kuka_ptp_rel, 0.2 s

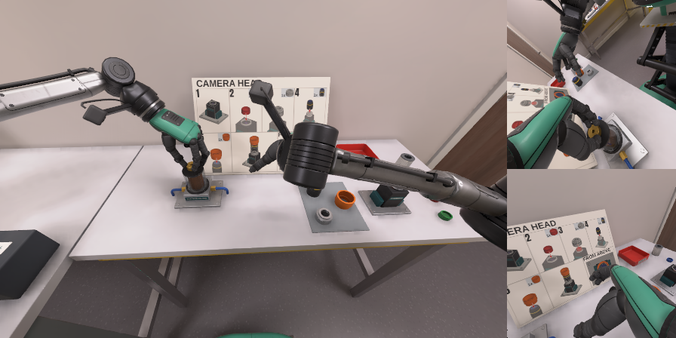R joints 77 40 -69 134 30 -102 134, 482 -49 157, 44 46 -77, 71 -70 -1, 84, tips 15 -3 125, 24 96 125, 6 96 125, -10 40 66, -22 39 60. L joints 108 51 -97 90 129 -73 -65, 500 148 127, -1 -1 -100, 15 99 -1, 16, tips 16 -30 123, 25 -58 125, 7 -63 125, -9 -41 57, -21 -40 52. Torso joints 223. Base. Head -2 34. Camera 153 -3 429, 73 -2 -68, -3 -100 0

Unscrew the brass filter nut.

L: PTP_REL {A1 0.34, A2 1.17, A3 -0.27, A4 1.70, A5 -0.99, A6 2.12, A7 3.10}
L: GRIP(0.6)
L: SET_ring({ring_x -0.4, ring_y -0.8, ring_z -1.0})
